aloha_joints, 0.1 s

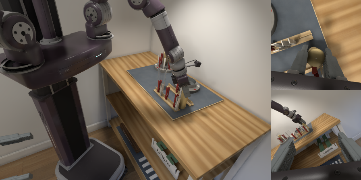R joints 79 56 44 75 -132 -89 -154, 259 -346 1019, 60 79 -7, 72 -58 -38, 94. L joints 11 21 83 45 -46 10 -118, 509 301 933, 37 20 -91, 47 -88 0, 35. Torso joints 852. Base. Camera 625 -408 1408, -42 70 -57, 85 52 2
[0.184, 0.370, 1.449, 0.780, -0.800, 0.181, -2.067, 0.37, 1.384, 0.977, 0.772, 1.308, -2.306, -1.558, -2.690, 1.00, 0.852, 0.000, 0.000, 0.000]

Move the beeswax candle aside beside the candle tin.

[0.195, 0.328, 1.362, 0.897, -0.753, 0.190, -2.118, 0.27, 1.385, 0.977, 0.772, 1.308, -2.306, -1.558, -2.690, 1.00, 0.852, 0.000, 0.000, -0.001]
